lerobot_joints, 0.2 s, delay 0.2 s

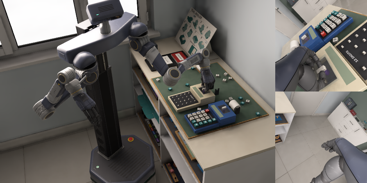R joints 104 68 -37 130 94 -108 15, 276 -365 320, 1 0 -100, 100 1 1, 96, tips 15 -12 123, 21 106 124, 4 106 125, -13 107 122, -28 104 102. L joints 3 60 85 83 -24 -109 -111, 441 419 70, 1 -4 -100, -83 55 -3, 2, tips 18 -34 107, 19 -56 108, 6 -45 63, -10 -43 56, -22 -42 51. Torso joints 592. Base. Camera 1314 -1035 1406, -56 55 -62, 73 68 -7
{"right_j1.pos": 104.2, "right_j2.pos": 68.5, "right_j3.pos": -36.6, "right_j4.pos": 129.6, "right_j5.pos": 94.1, "right_j6.pos": -108.5, "right_j7.pos": 14.6, "right_grip.pos": 100, "right_thumb_x.pos": 14.9, "right_thumb_y.pos": -12.0, "right_thumb_z.pos": 123.1, "right_index_x.pos": 21.1, "right_index_y.pos": 105.7, "right_index_z.pos": 124.2, "right_middle_x.pos": 3.9, "right_middle_y.pos": 106.3, "right_middle_z.pos": 125.3, "right_ring_x.pos": -12.5, "right_ring_y.pos": 106.7, "right_ring_z.pos": 121.6, "right_little_x.pos": -28.1, "right_little_y.pos": 104.4, "right_little_z.pos": 102.2, "left_j1.pos": 2.9, "left_j2.pos": 59.6, "left_j3.pos": 84.8, "left_j4.pos": 83.0, "left_j5.pos": -24.3, "left_j6.pos": -108.9, "left_j7.pos": -111.1, "left_grip.pos": 2, "left_thumb_x.pos": 18.4, "left_thumb_y.pos": -33.6, "left_thumb_z.pos": 106.7, "left_index_x.pos": 18.9, "left_index_y.pos": -56.0, "left_index_z.pos": 108.5, "left_middle_x.pos": 6.4, "left_middle_y.pos": -44.8, "left_middle_z.pos": 62.8, "left_ring_x.pos": -10.1, "left_ring_y.pos": -43.2, "left_ring_z.pos": 55.7, "left_little_x.pos": -22.0, "left_little_y.pos": -41.8, "left_little_z.pos": 51.0, "t1.pos": 592.1, "forward.pos": 0.0, "left.pos": 0.0, "turn_left.pos": 0.0}

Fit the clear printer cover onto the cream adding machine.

{"right_j1.pos": 103.9, "right_j2.pos": 68.7, "right_j3.pos": -36.7, "right_j4.pos": 129.6, "right_j5.pos": 94.0, "right_j6.pos": -108.4, "right_j7.pos": 14.8, "right_grip.pos": 100, "right_thumb_x.pos": 14.9, "right_thumb_y.pos": -12.0, "right_thumb_z.pos": 123.1, "right_index_x.pos": 21.1, "right_index_y.pos": 105.6, "right_index_z.pos": 124.3, "right_middle_x.pos": 3.9, "right_middle_y.pos": 106.3, "right_middle_z.pos": 125.3, "right_ring_x.pos": -12.6, "right_ring_y.pos": 106.7, "right_ring_z.pos": 121.6, "right_little_x.pos": -28.2, "right_little_y.pos": 104.3, "right_little_z.pos": 102.2, "left_j1.pos": 3.0, "left_j2.pos": 58.7, "left_j3.pos": 85.3, "left_j4.pos": 81.8, "left_j5.pos": -23.8, "left_j6.pos": -107.8, "left_j7.pos": -111.3, "left_grip.pos": 0, "left_thumb_x.pos": 17.5, "left_thumb_y.pos": -44.6, "left_thumb_z.pos": 100.6, "left_index_x.pos": 21.4, "left_index_y.pos": -42.1, "left_index_z.pos": 99.5, "left_middle_x.pos": 6.4, "left_middle_y.pos": -44.8, "left_middle_z.pos": 62.8, "left_ring_x.pos": -10.4, "left_ring_y.pos": -42.7, "left_ring_z.pos": 55.8, "left_little_x.pos": -21.4, "left_little_y.pos": -41.3, "left_little_z.pos": 51.4, "t1.pos": 591.9, "forward.pos": 0.0, "left.pos": -0.1, "turn_left.pos": 0.0}
